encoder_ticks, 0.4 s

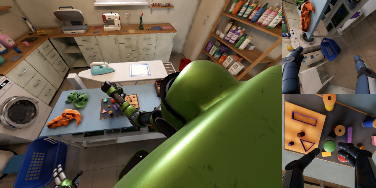R joints 3 23 82 -42 -108 -90, 585 -314 92, 0 0 -100, 25 97 0, 46, tips 0 -32 145, 12 31 147, -12 31 147. L joints 6 -30 142 0 -105 0, 368 251 142, 72 8 -69, -69 -7 -72, 126, tips 0 75 145, 12 -74 147, -12 -74 147. Torso joints 657. Base. Head -48 52. Camera 83 -56 856, 41 -46 -79, -74 -67 0
2079,2307,2978,1575,816,1019,46,0,-32,145,12,31,147,-12,31,147,2113,1704,3664,2044,848,2051,126,0,75,145,12,-74,147,-12,-74,147,657,0,0,2048,1502,2640

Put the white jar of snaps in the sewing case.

2077,2302,2919,1587,862,1064,32,0,-23,145,12,23,146,-12,23,146,2113,1705,3664,2044,848,2051,126,0,75,145,12,-74,147,-12,-74,147,657,0,0,2048,1502,2640
